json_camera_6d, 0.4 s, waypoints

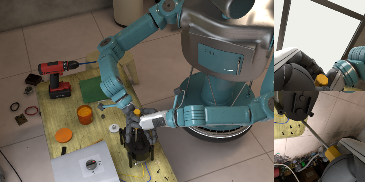R 14 177 1237, 16 91 -38, 77 12 62, 96, tips 18 -10 124, 21 104 125, 4 103 126. L -2 80 1224, -51 -19 84, 80 -46 38, 16, tips 15 -31 124, 21 -59 125, 4 -64 125. Camera 1314, -3 -66 -75
{"right": {"position": [0.014, 0.177, 1.237], "rotation": [-0.613, 0.390, 0.687, 0.774, 0.123, 0.621], "gripper": 0.096, "thumb": [0.018, -0.010, 0.124], "index": [0.021, 0.104, 0.125], "middle": [0.004, 0.103, 0.126]}, "left": {"position": [-0.002, 0.080, 1.224], "rotation": [-0.313, -0.865, -0.392, 0.799, -0.463, 0.384], "gripper": 0.016, "thumb": [0.015, -0.031, 0.124], "index": [0.021, -0.059, 0.125], "middle": [0.004, -0.064, 0.125]}}

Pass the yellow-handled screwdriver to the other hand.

{"right": {"position": [0.014, 0.174, 1.240], "rotation": [-0.614, 0.391, 0.686, 0.773, 0.120, 0.623], "gripper": 0.096, "thumb": [0.015, -0.012, 0.123], "index": [0.022, 0.106, 0.124], "middle": [0.004, 0.106, 0.125]}, "left": {"position": [0.000, 0.082, 1.217], "rotation": [-0.320, -0.865, -0.387, 0.798, -0.466, 0.382], "gripper": 0.001, "thumb": [0.018, -0.056, 0.115], "index": [0.020, -0.042, 0.118], "middle": [0.004, -0.053, 0.121]}}
